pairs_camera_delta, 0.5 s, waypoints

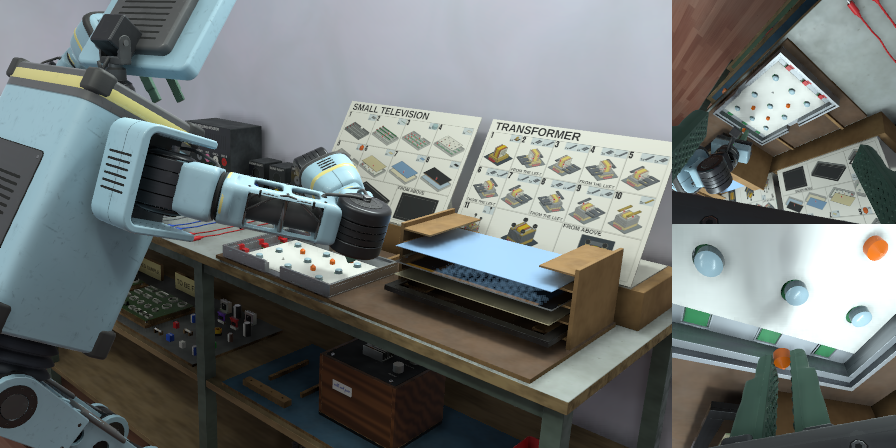R 33 67 1532, 38 90 21, 12 -27 95, 12. L -396 -300 1655, 41 91 6, 24 -17 96, 110. Base. Camera 1353, 3 -96 -28

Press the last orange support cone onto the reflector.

R: position x=-120 y=-17 z=+81 rotation rx=-0.4 ry=-0.1 rz=+0.0 grip=-5 | L: position x=+1 y=+1 z=+1 | base forward=-1 left=+0 turn_left=+0.0
